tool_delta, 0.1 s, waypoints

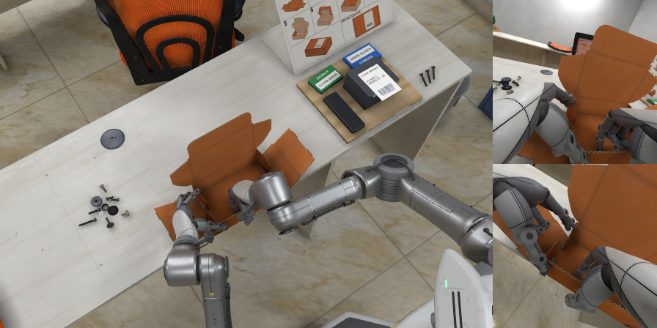R -22 1277 520, 1 97 -26, -57 22 79, 18, tips 15 30 134, 16 82 135, 7 47 80, -11 43 72. L -110 1236 521, 55 64 53, 68 2 -73, 104, tips 9 10 133, 28 -111 135, 7 -113 135, -11 -43 71. Base. Camera 1302, -1 88 47, 100 1 0

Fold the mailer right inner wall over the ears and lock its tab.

R499500510501499500504t501501500i499512501m500500499r500500500 L498498502499500500500t500504498i498502501r500500500 B500500499
